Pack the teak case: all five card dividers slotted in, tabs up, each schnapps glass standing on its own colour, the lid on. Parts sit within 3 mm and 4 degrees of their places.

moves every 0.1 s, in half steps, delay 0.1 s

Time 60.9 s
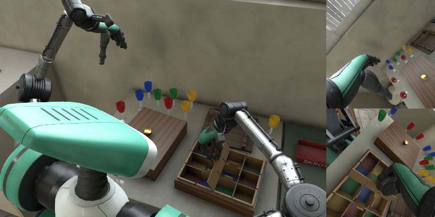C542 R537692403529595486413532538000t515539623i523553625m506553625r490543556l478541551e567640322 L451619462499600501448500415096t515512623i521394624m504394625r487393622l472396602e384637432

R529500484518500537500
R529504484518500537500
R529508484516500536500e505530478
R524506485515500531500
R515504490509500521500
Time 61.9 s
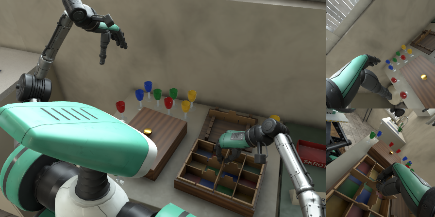C542 R544692400491599505409490539000t515539623i523553625m506553625r490543556l478541551e571650305 L451619462499600501448500415096t515512623i521394624m504394625r487393622l472396602e384636432

hold
R499500498
R499502498
R496512498500500497500
R495524497
R496538495
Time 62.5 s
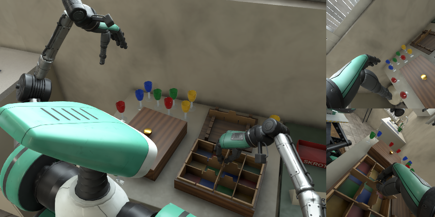C542 R544693400491599504409490540000t515539623i523553625m506553625r490543556l478541551e571650305 L451619462499600501448500415096t515512623i521394624m504394625r487393622l472396602e384636432

R500548497t499507498i499495498
R503546500
R500534500
R499518498
R497510497
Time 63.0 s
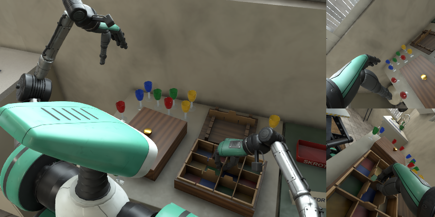C542 R544702400491600504409490539000t515539624i523553625m506553625r490543556l478541551e571653305 L451619462499600501448500415096t515512623i521394624m504394625r487393622l472396602e384636432

R499506496
R499508496
hold
hold
hold
R497502497
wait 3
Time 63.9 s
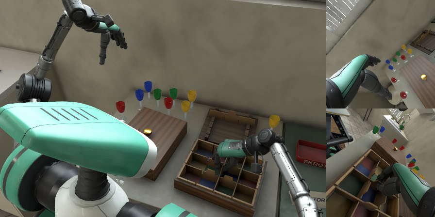C542 R544703400491600504409490540000t515539624i523553625m506552625r490543556l478541551e571654305 L451619462499600501448500415096t515512623i521394624m504394625r487393622l472396602e384636432

R497502497
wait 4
R499504496500502500500t499504499i500498499m500498499
R499506496t501500500i500499500m500499500
R499508496t500499500i500501500m500501500
R499502496t500498500i500502500m500502500
R499482496t500498500i500503500m500503500
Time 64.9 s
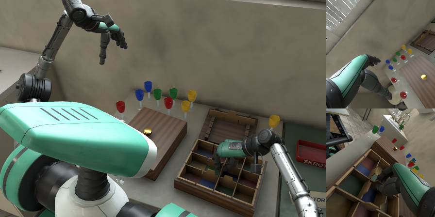C542 R544704400491600504409490540001t515537624i524553625m506553625r490543556l478541551e571654305 L451619462499600501448500415096t515512623i521394624m504394625r487393622l472396602e384636432

R497454497t500497500i500503500m500503500
R497428500499512498500t500494500i500508500m500508500r500499502l500500502
R497414503499526498500m500508500r500498506l500499503
R500414510500536497500l501498506
R504422520502538499500r500499503l501498505e498472520
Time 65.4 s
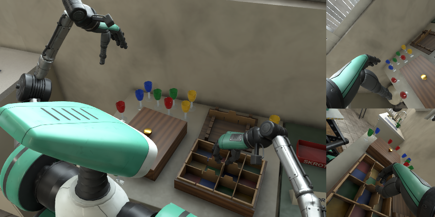C542 R544691400492600504413491548014t514532624i524561625m506561625r490541558l478541553e571651303 L451619462499600501448500415096t515512623i521394624m504394625r487393622l472396602e384636432

R509434534500538500500r500500502l500500503e498470535
R513446544500538500500r500500502l500500502
R516460557502538499500l500500502
R520466569502540499500r500500502l501499502
R523480579502540499500r500500502
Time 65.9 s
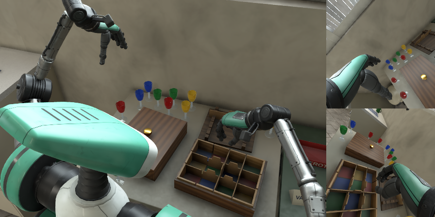C542 R547675410495600507433492574018t515530624i524563625m506563625r490541563l478539558e570644306 L451619462499600501448500415096t515512623i521394624m504394625r487393622l472396602e384637432

R525488588502538499500r500500502
R526496595502538499500e481484593
R526500598503538497500e474478594
R529502598504538499500
R527500597504538499500
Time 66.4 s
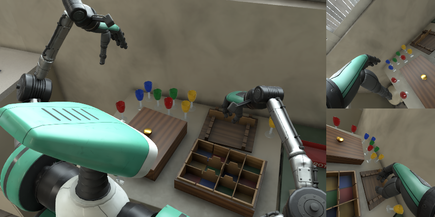C542 R554672433499600508462492592018t515530624i524563625m506563625r490540566l479539559e567639322 L451619462499600501448500415096t515512623i521394624m504394625r487393622l472396602e384636432

R528506594504540499500
R528506594504540499500
R526516585504540499500
R520528574504538499500e441510592
R514542558504538499500
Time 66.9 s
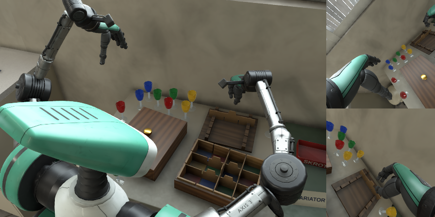C542 R562672458502599511495489599018t515530624i524563625m506563625r490540566l479539559e558636342 L451619462499600501448500415096t515512623i521394624m504394625r487393622l472396602e384636432

R512554547504538499500
R508570532504538499500
R505580519504536499500
R499572506504528499500
R499554498503518500500
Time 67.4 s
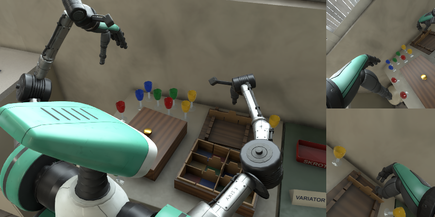C542 R566685471506599513527486595018t515530624i524563625m506563625r490540566l479539559e551638352 L451619462499600501448500415096t515512623i521394624m504394625r487393622l472396602e384636432

R498530494
R496514493500504500500
hold
hold
hold
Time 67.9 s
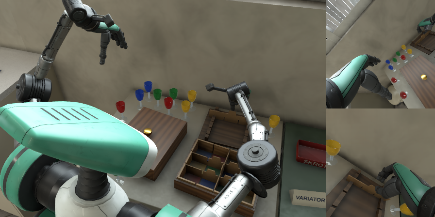C542 R566693471506599514535485592018t515530624i524563625m506563625r490540566l479539559e550639353 L451619462499600501448500415096t515512623i521394624m504394625r487393622l472396602e384636432

R496520493
R496540493500502500500t500502500i500498500m501497500e480530526
R498550491t500504500i500496500m501495500
R496542493
R496526493t500504500i500496500m500495500
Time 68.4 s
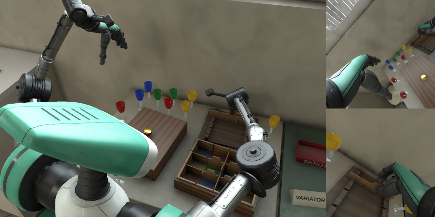C542 R566701471506599513536485592011t515533624i524560625m507559625r490540566l479539559e550642354 L451619462499600501448500415096t515512623i521394624m504394625r487393622l472396602e384636432

Rt500503500i500496500m500495500
Rt500503500i500496500m500495500
Rt500503500i500495500m500495500
R495500494t500504500i500495500m500495500
Ri500495500
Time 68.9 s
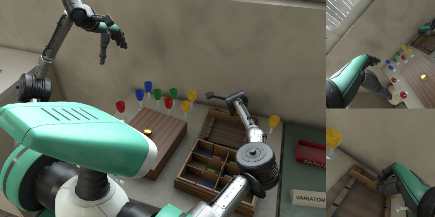C542 R566702471506599513536485592002t515537624i524554625m507553626r490540566l479539559e550642354 L451619462499600501448500415096t515512623i521394624m504394625r487393622l472396602e384636432

Rt501503499i499500499m499498498
R495496491t501507497i499499498m499497497r500500498l500501498
R495478491t501510496i499498498m499496497r500500497l501500497
R496452493500498497500t501509497
R494430492498490494500m500495498r500500497l501500497
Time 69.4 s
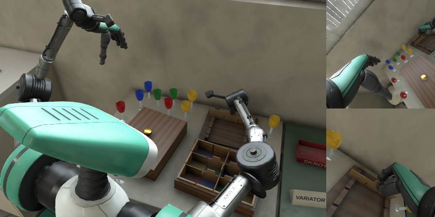C542 R566700471506599514536485592000t515539624i523553625m506553625r490540564l479539557e550642354 L451619462499600501448500415096t515512623i521394624m504394625r487393622l472396602e384636432

R491418489492480491500i499496499r500500497
R486414483490472488500l500500498
R481420477489466486500r500500497l500500498e477486522
R476430468486464486500e479486515
R469438459486462486500r500501497l500501498
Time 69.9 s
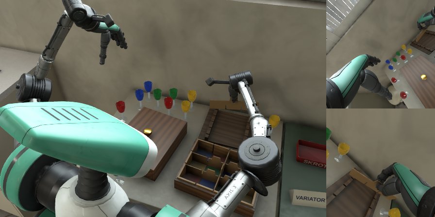C542 R564680469513599508514490598000t515538624i523553625m507552625r490540560l479539554e550635353 L451619462499600501448500415096t515512623i521394624m504394625r487393622l472396602e384636432

R461456446484462487500
R458468439484464487500
R450482430483464488500i499497499r500501498l500501499
R445490424481464490500e509494485 Le512502505
R443500418478464489500e507494486
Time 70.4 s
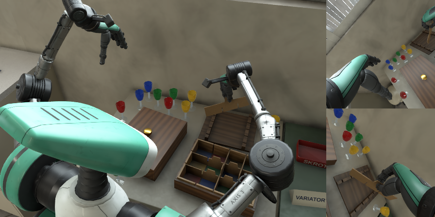C542 R554670455523597500481504598000t515538624i523553625m507552625r490541557l479541552e553629345 L451619462499600501448500415096t515512623i521394624m504394625r487393622l472396602e384636432

R440502415478464489500r499501499l500501499e507496486
R437504414480464491500e507498489
R437504414478466492500
R440502414476466493500
R440506414476466493500
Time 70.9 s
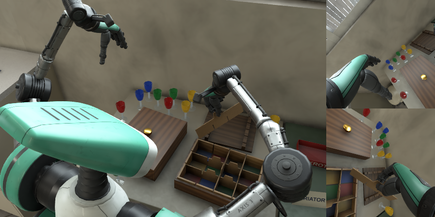C542 R540670434532594492454524585000t515538624i523553625m507552625r490542556l478542551e558625335 L451619462499600501448500415096t515512623i521394624m504394625r487393622l472396602e384636432

R440508415475466495500e498500504
R441512419475466495500
R450522430473466496500
R457538442473468496500
R469558459473468496500
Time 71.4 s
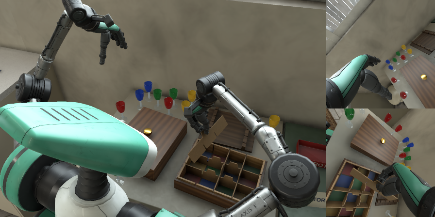C542 R527673415541590484432542561000t515538624i523553625m507552625r490542556l478542551e559624331 L451619462499600501448500415096t515512623i521394624m504394625r487393622l472396602e384636432

R478570474475472497500e488524546
R489564486480478498500
R495546494487486497500t500508497r500501500
R499528496494492499500
R497514497
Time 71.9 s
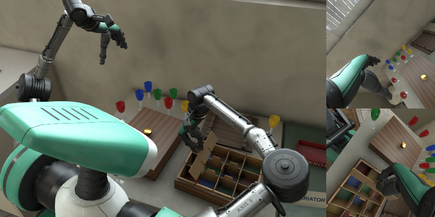C542 R523687410547585477424552538000t515538624i523553625m507552625r490543556l478542551e558628337 L451619462499600501448500415096t515512623i521394624m504394625r487393622l472396602e384636432

R497506497500500500500
hold
hold
hold
R500506497499498506500
R502510499499496511500
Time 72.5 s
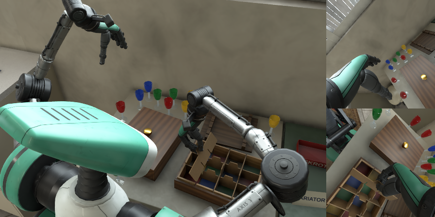C542 R523688410547585477424552538000t515538624i523553625m507552625r490543556l478542551e558629337 L451619462499600501448500415096t515512623i521394624m504394625r487393622l472396602e384636432

R502512499499494514500
R500510500499494511500
R497510500
R494512499
R494512499500500500500
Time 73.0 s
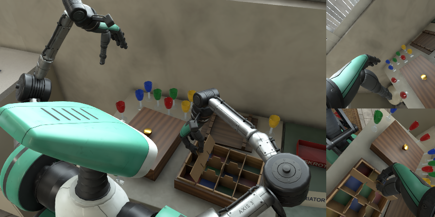C542 R523690410540589478418546534000t515538624i523553625m507552625r490543556l478542551e559633337 L451619462499600501448500415096t515512623i521394624m504394625r487393622l472396602e384636432

R496512498
R496510498
R496510498501500502500t499508498i500497499
R496506498503500503500
R499504496504500507500
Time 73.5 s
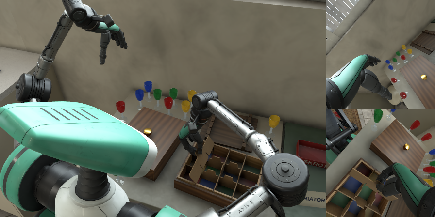C542 R522693411540589478418545534000t515538624i523553625m507552625r490543556l478542551e559634338 L451619462499600501448500415096t515512623i521394624m504394625r487393622l472396602e384636432

R509500492508500516500
R517496489513500528500
R524494485518500534500e529540456
R526498484518500537500e526540456
R527500483518500537500e523544455
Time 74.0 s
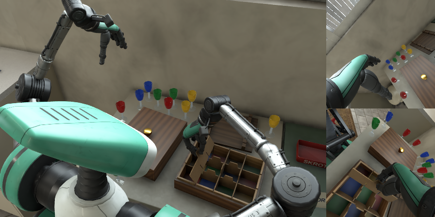C542 R524692410524596486411527537000t514539624i524553625m507552625r490543556l478542551e564638330 L451619462499600501448500415096t515512623i521394624m504394625r487393622l472396602e383636432

R529504484518500537500e518546462
R527504486519500536500
R523506487517500533500
R515506490509500521500
R506502495505500509500
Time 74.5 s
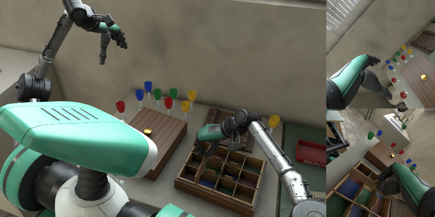C542 R529692407493600501408493538000t514539624i524553625m507552625r490543556l478542551e570648315 L451619462499600501448500415096t515512623i521394624m504394625r487393622l472396602e384636432

R500500497503500503500
hold
hold
Rt501508497
hold
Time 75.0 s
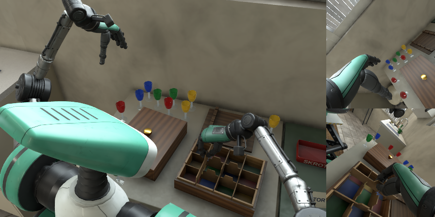C542 R530692407488599504408488538000t514539624i524553625m507552625r490543556l478542551e570649313 L451619462499600501448500415096t515512623i521394624m504394625r487393622l472396602e383636432

hold
R496512495
R498524494502502499500
R498540494
R499548496
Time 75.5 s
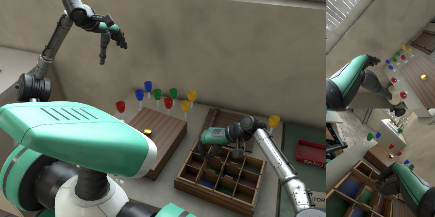C542 R530697407489599504409488539000t514539624i524553625m507552625r490543556l478542551e570651313 L451619462499600501448500415096t515512623i521394624m504394625r487393622l472396602e384636432

R497544497
R499532498
R499518498
R499512498
Rt502508498m499495498
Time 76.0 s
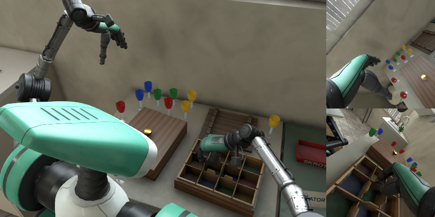C542 R530703407489599504409488539000t514539624i524553625m507552625r490543556l478542551e570653313 L451619462499600501448500415096t515512623i521394624m504394625r487393622l472396602e384636432

R499508496e498500523
hold
hold
hold
hold
R497502497500500500500
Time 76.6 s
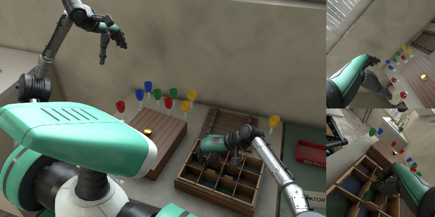C542 R530704407489599505409488539000t514539624i524553625m506552625r490543556l478542551e570653313 L451619462499600501448500415096t515512623i521394624m504394625r487393622l472396602e384636432

hold
hold
hold
R497502497
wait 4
R499504496t501504499i500498499m500498499
R500508497t500499500i500501500m500501500
hold
